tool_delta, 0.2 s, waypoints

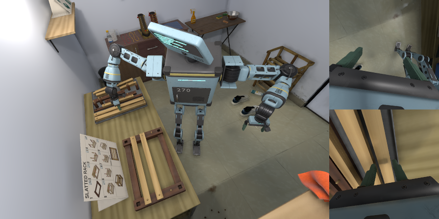R -507 1016 892, 0 100 0, 37 0 -93, 43. L 520 948 556, 0 100 0, -99 0 15, 110. Base. Camera 1084, -7 77 63, 100 9 0

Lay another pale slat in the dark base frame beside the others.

R500500516500500500500 L500500500 B500500500
